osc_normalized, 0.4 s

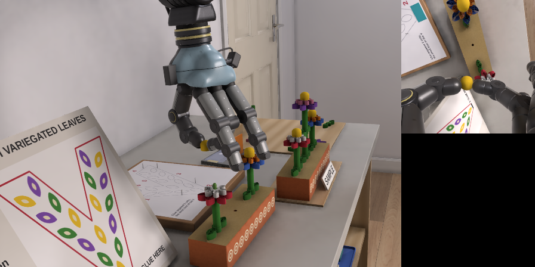R 528 689 182, -6 1 -100, -93 36 6, 15, tips 0 -22 158, 30 101 173, 0 16 160, -30 101 174. Camera 167 1375 442, 46 -84 -29, -89 -46 -7

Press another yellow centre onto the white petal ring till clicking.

[-0.090, 0.249, -0.150, 0.006, 0.007, 0.043, 1.00, 0.000, 0.000, 0.000, 0.000, 0.000, 0.000, 0.000, 0.000, 0.000, 0.000, 0.000, 0.000]
